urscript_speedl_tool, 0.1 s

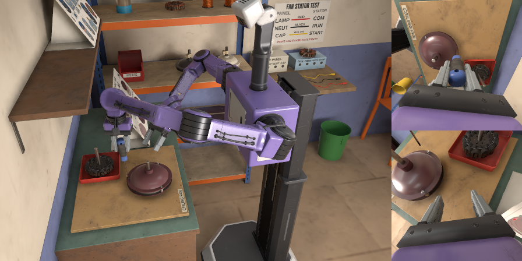R -217 903 1258, -47 71 -52, -74 0 68, 66. L -289 752 1034, 1 100 2, -100 1 3, 33. Base. Camera 988, -1 55 84, 100 1 0

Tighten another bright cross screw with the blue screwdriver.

speedl(in_tool([0.000, 0.000, 0.000, 0.00, 0.00, 0.00]), a=5) # right
rq_move(76) # right
speedl(in_tool([-0.045, -0.015, 0.021, -0.01, -0.02, -2.01]), a=5) # left
rq_move(255) # left
set_base([0.000, 0.000, 0.00])
